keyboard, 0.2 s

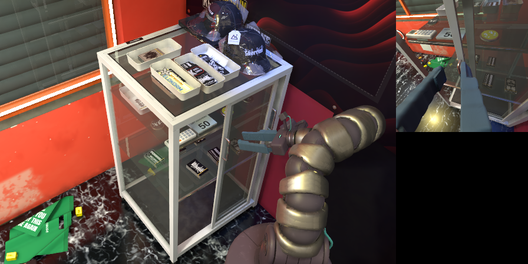R 234 1074 1072, -79 43 43, 48 0 88, 38. Camera 1417, 3 70 71, 100 -5 0

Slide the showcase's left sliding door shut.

> d5 f38 w1 k1 q1 x3
